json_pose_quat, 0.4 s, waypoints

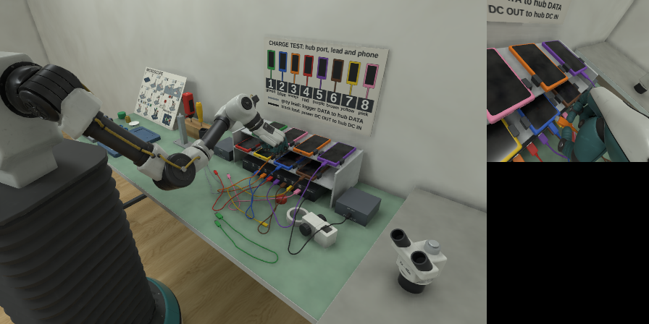R 491 -550 910, 19 0 -98, 7 -100 1, 1, tips 18 35 106, 19 56 108, 7 45 62, -10 43 56, -22 42 50. Base. Camera -386 -827 1442, 77 36 -52, 40 -92 -4
{"arm": {"position": [0.491, -0.550, 0.910], "rotation": [0.003, 0.995, 0.033, 0.097], "gripper": 0.001, "thumb": [0.018, 0.035, 0.106], "index": [0.019, 0.056, 0.108], "middle": [0.007, 0.045, 0.062], "ring": [-0.010, 0.043, 0.056], "little": [-0.022, 0.042, 0.050]}, "base": [0.000, 0.000, 0.000]}

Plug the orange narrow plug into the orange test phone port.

{"arm": {"position": [0.498, -0.604, 0.906], "rotation": [0.024, 0.988, -0.116, 0.097], "gripper": 0.000, "thumb": [0.020, 0.048, 0.099], "index": [0.022, 0.044, 0.099], "ring": [-0.010, 0.044, 0.056]}}
